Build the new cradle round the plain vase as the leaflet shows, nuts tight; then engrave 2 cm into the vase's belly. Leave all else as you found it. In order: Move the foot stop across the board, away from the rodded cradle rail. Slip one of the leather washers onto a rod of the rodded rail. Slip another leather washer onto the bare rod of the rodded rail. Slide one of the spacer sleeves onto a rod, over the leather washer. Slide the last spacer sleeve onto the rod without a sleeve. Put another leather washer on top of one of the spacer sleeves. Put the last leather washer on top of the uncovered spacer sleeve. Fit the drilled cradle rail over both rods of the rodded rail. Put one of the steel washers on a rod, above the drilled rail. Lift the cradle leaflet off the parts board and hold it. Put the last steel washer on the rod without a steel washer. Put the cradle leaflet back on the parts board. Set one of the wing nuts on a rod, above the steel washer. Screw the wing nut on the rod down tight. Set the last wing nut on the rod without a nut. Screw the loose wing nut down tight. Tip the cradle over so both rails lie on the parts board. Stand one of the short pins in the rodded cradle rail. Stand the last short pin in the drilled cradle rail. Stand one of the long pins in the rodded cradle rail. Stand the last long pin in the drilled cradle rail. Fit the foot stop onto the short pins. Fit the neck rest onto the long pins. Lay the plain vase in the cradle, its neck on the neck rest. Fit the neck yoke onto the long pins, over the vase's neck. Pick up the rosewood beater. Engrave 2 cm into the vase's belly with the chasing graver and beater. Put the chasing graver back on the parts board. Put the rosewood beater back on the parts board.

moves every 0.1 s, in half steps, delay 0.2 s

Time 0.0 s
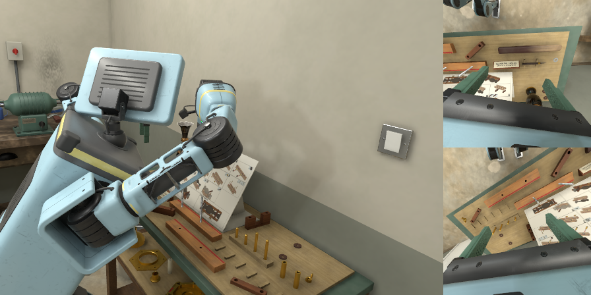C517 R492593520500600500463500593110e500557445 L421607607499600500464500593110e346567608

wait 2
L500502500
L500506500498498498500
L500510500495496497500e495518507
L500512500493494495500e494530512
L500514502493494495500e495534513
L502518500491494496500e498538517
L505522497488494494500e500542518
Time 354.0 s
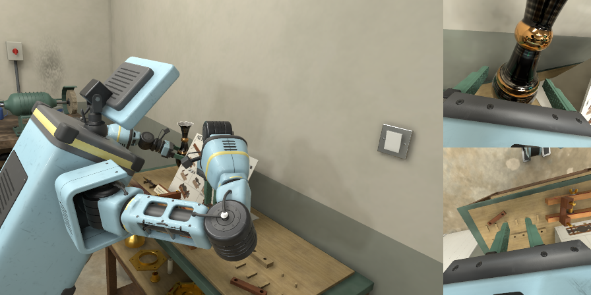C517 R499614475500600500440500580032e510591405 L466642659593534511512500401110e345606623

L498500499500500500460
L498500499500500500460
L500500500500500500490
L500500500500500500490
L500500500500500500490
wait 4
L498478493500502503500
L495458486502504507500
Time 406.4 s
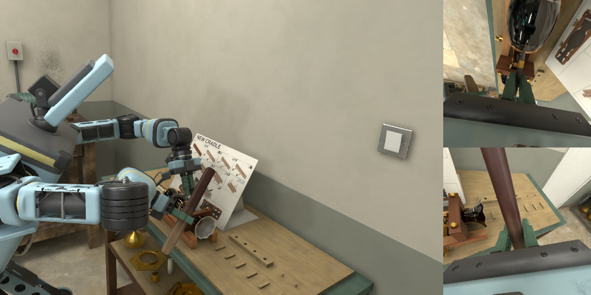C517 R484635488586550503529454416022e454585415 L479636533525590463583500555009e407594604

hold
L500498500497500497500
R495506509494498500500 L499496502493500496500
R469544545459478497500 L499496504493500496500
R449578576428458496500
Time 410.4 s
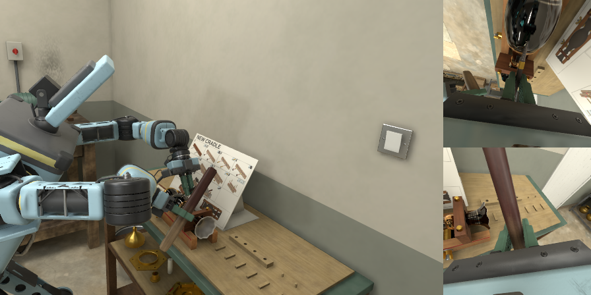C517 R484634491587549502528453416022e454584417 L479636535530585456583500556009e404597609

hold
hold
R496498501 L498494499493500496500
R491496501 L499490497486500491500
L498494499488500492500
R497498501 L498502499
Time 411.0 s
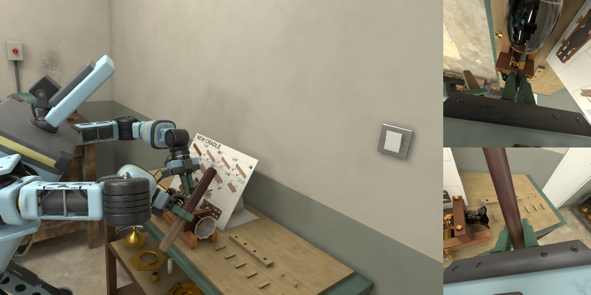C517 R484634490587550502529453416022e454584417 L478635534531584454583500556009e403598610

hold
hold
hold
L500500500
hold
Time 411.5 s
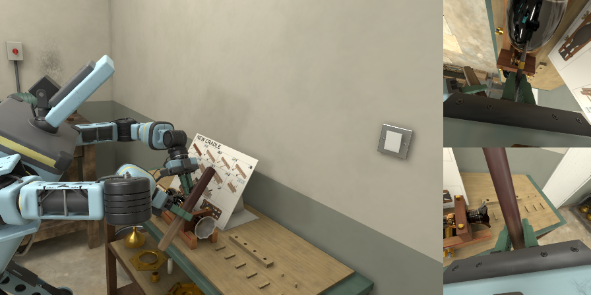C517 R483634490587550502529453416022e454584418 L478635534533580450583500556009e401600612

L502500501
R494506506494496498500 L503502499
R470542541461476498500 L503502499498500499500
R448574572429458498500
R459556556444468499500
R489514515485492500500
R526462464535518503500
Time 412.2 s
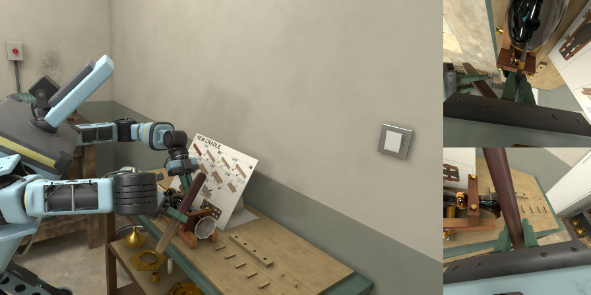C517 R477642498587549503540433438022e457584431 L479635534533580450583500556009e402600612

R552424428570538503500 L501500492
R542438442556530503500
R513476479521510500500 L500502500
R499496502
hold
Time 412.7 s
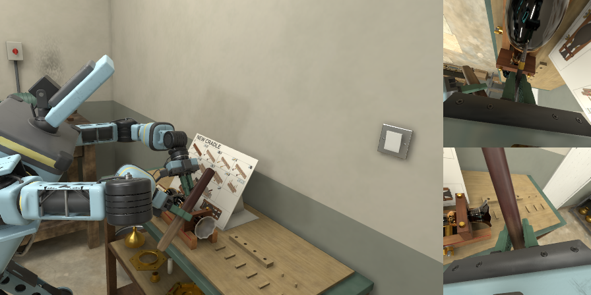C517 R483634490587550503529454416022e454584417 L479636533533580449583500555009e402600612

hold
hold
L498498499497500497500
R496506507494496500500 L497496501494500494500
R468542540458476499500
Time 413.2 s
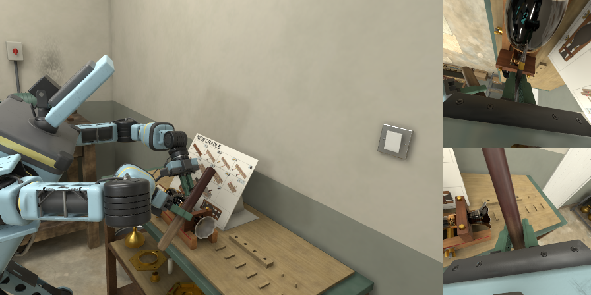C517 R483634491587550503529454416022e454584417 L479636534533580450583500556009e402600612

R444572570425458497500 L500498500496500499500
R457554558442468498500
R489512515485494500500
R525462462537518503500 L501500492
R550424428570538503500 L501502490
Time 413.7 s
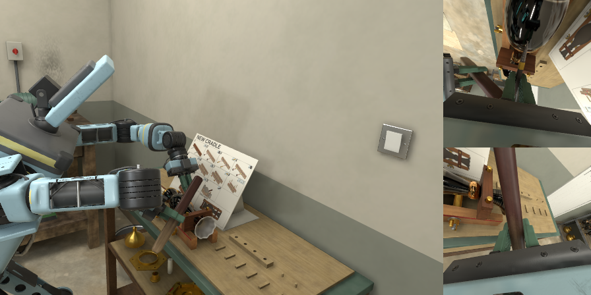C517 R475644501587549502542428444024e457585435 L479635535535577447583501556009e400602613

R542438442554530501500
R515476480
R502496501503502499500
hold
R501500498500500500500
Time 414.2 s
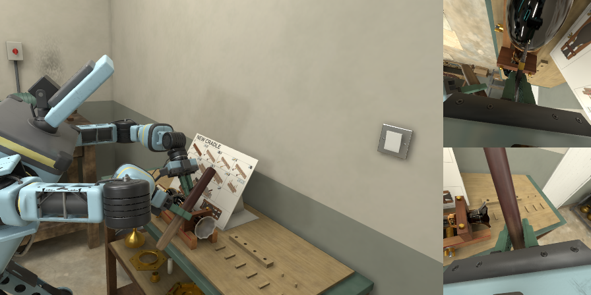C517 R482633490587550503529454416022e454585417 L479635533535577447583500556009e400602613

hold
L499498502497500497500
R495506509494496500500 L499496502493500496500
R469542545458476499500e514488574 L499496502495500496500
R445576575425458497500 Le499498502
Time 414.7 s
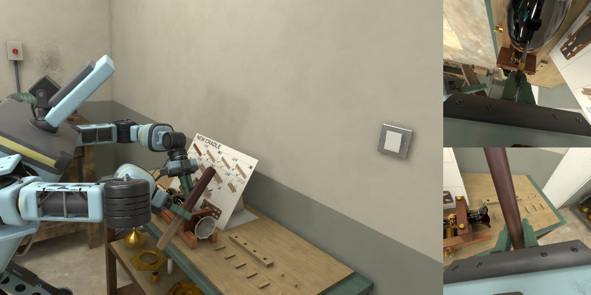C517 R483633490587550502529454416022e454585417 L479635534536576446583500556009e400602613

R457558558442468498500
R489512515487492500500
R523464461537518503500 L501500492
R550426428570538504500 L501502490
R542440442554530502500
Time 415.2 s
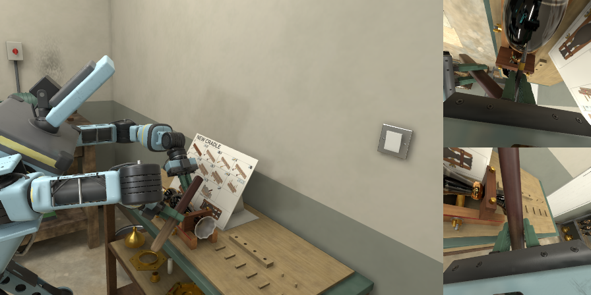C517 R475644501587549502542428444024e457583436 L478635535537575445583500556009e399603615

R516476478519510500500
hold
hold
R500500500 L501500503497500497500
R494506506494496500500 L501498504495500496500
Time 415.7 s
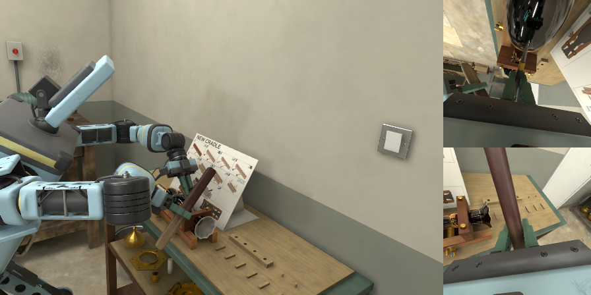C517 R482633491587550503529453417022e454583418 L478635534537574444583500556009e399603614

R468542547458476499500 L498498506495500496500
R445574579427458498500
R455558561444468497500
R487514515487492500500
R525462462537518503500 L502500492
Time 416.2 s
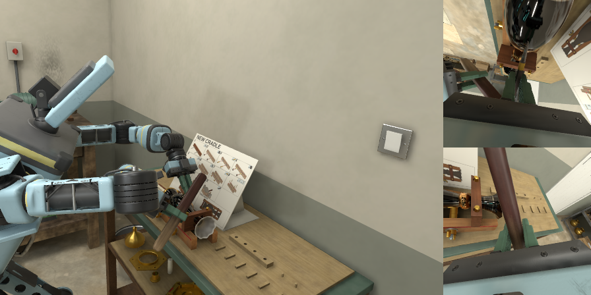C517 R476641500587550503541432439022e457583433 L478635534539572442583500555009e398604616

R550424428570538503500 L503500490
R539440443554530501500
R515476480521512500500
R502496501
hold
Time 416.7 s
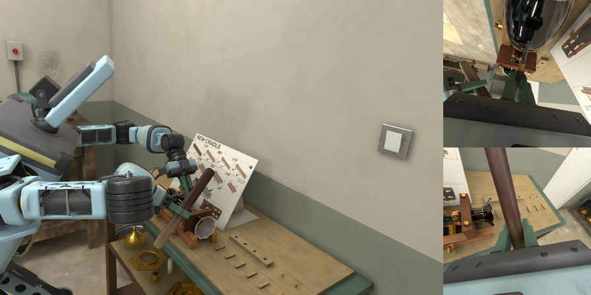C517 R481633492587550503530453417022e455584419 L479635534539572442583500555009e398604615

hold
L500498500497500497500
R494506506492496499500 L499496502493498496500
R468542542457476497500 L499498502493498496500
R445574575425458497500
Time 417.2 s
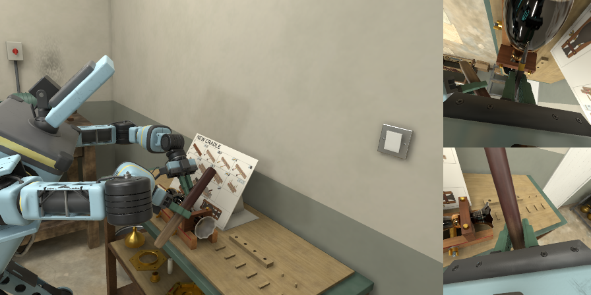C517 R482633492587550503529454416022e455584419 L479635534539571442583500555009e398605616

R457556558442466496500
R489512515485490500500
R525462462537518503500 L502500492
R550424428570538503500 L502502492
R540438441554530501500e482494404
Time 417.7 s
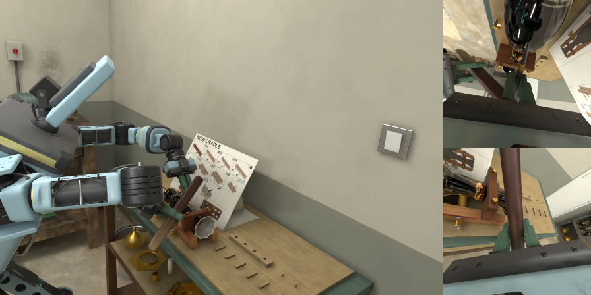C517 R474643502587549502541428445024e457585437 L478635535541569440583500556009e397606617

R515476480521510500500e490492465
hold
hold
L500498500497500497500
R494506506494496500500 L500496500493500496500
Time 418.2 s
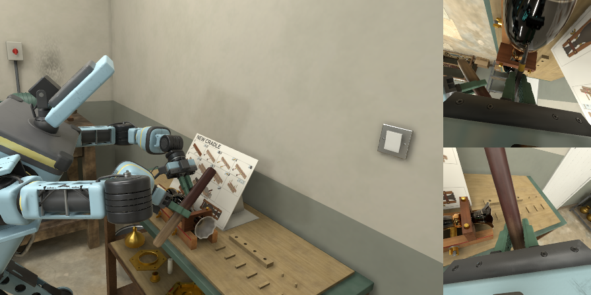C517 R481632492587550503529453417022e455583419 L479635534541569440583500556009e397606616

R465540543458476499500
R443572574427460498500
R456554559444468497500
R487512515485492500500
R523462461535518503500 L502500492
